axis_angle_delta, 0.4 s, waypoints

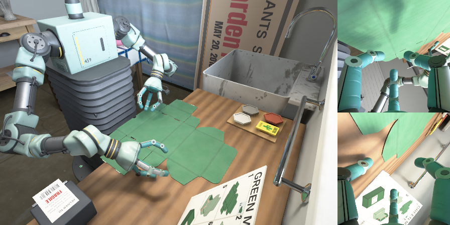R 662 -193 839, 68 54 -50, 37 34 87, 91, tips 0 -54 147, 46 27 147, -46 26 147. L 394 27 834, 19 -71 -68, 97 22 4, 42, tips 0 31 145, 25 -14 145, -24 -14 145. Base. Camera 931 -494 1362, -49 63 -60, 79 61 0

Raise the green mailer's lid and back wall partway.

right position: 3.2 0.1 -0.1; rotation: 0.70 -0.46 0.55 8.7; gripper: 9.2; thumb: 0.0 0.0 0.0; index: 0.0 0.0 0.0; middle: 0.0 0.0 0.0
left position: -1.7 -1.1 -3.5; rotation: -0.47 0.85 -0.24 2.7; gripper: 4.0; thumb: 0.0 -0.1 0.1; index: 0.0 0.0 0.1; middle: 0.0 0.0 0.1
base: 0.0 0.0 0.0
